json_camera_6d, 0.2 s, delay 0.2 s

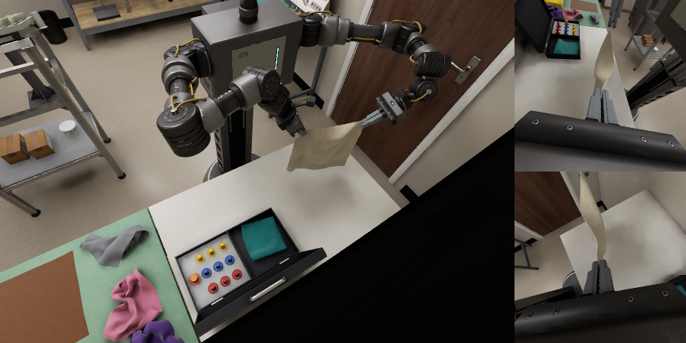R 158 -139 916, 54 34 77, 24 82 -52, 2. L 389 -175 962, -81 47 35, -25 -82 52, 2. Base. Camera 1835, 5 -54 -84
{"right": {"position": [0.158, -0.139, 0.916], "rotation": [0.809, -0.465, -0.360, 0.239, 0.819, -0.521], "gripper": 0.002}, "left": {"position": [0.389, -0.175, 0.962], "rotation": [-0.534, -0.334, -0.776, -0.248, -0.816, 0.522], "gripper": 0.002}, "base": [0.000, 0.000, 0.000]}

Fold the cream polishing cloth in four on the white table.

{"right": {"position": [0.160, -0.147, 0.925], "rotation": [0.816, -0.441, -0.374, 0.204, 0.825, -0.528], "gripper": 0.000}, "left": {"position": [0.398, -0.178, 0.968], "rotation": [-0.541, -0.357, -0.762, -0.203, -0.823, 0.530], "gripper": 0.000}, "base": [0.000, 0.000, 0.001]}
